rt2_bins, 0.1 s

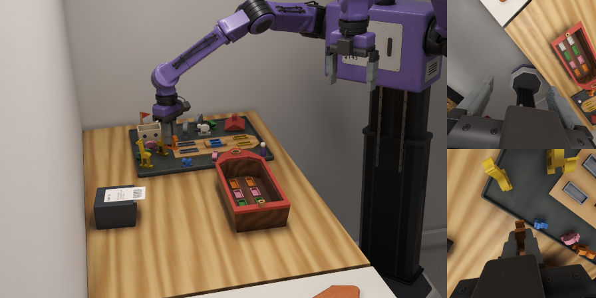R 569 -471 942, 1 -1 -100, -100 -8 -1, 15. L 585 176 1246, 0 0 -100, 0 -100 0, 94. Base. Camera 1914 874 1739, -70 -59 -41, -62 78 -4

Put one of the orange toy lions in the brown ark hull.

0 127 138 130 129 129 153 254 128 128 128 128 128 128 0 128 128 128
